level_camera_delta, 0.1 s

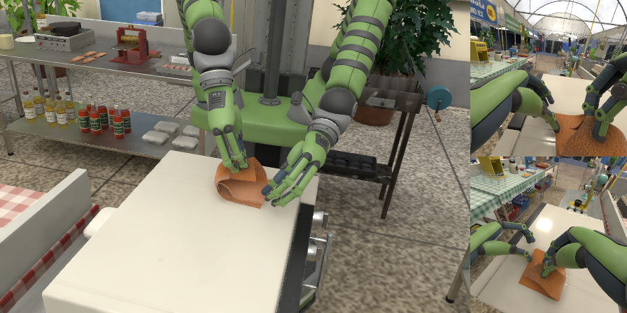R 34 393 694, 36 93 5, -20 13 -97, 2, tips 15 33 146, 23 50 143, 7 51 143. L 90 427 634, -64 71 -28, -11 27 96, 40, tips 15 -13 146, 23 -68 144, 6 -68 144. Camera 722, 2 48 87, 100 -5 0

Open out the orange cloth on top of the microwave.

R500500500500500500498t501511499i499494497m500496498 L502499501500500500501t497503499i500500500m500501500
